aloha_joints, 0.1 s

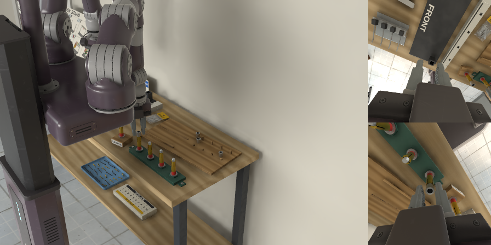R joints -49 64 10 105 125 0 37, 286 71 850, 0 1 -100, -92 40 0, 24. L joints 42 25 38 98 0 19 -22, 320 421 982, 0 0 -100, 34 -94 0, 27. Torso joints 844. Base. Camera -435 -1180 1749, 51 69 -52, 80 -60 0
[0.728, 0.442, 0.661, 1.704, -0.005, 0.335, -0.378, 0.29, -0.853, 1.121, 0.180, 1.835, 2.188, 0.003, 0.644, 0.26, 0.844, 0.000, 0.000, 0.000]

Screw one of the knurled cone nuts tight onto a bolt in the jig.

[0.728, 0.442, 0.661, 1.705, -0.005, 0.335, -0.378, 0.29, -0.851, 1.138, 0.152, 1.849, 1.991, 0.004, 0.473, 0.26, 0.844, 0.000, 0.000, 0.000]
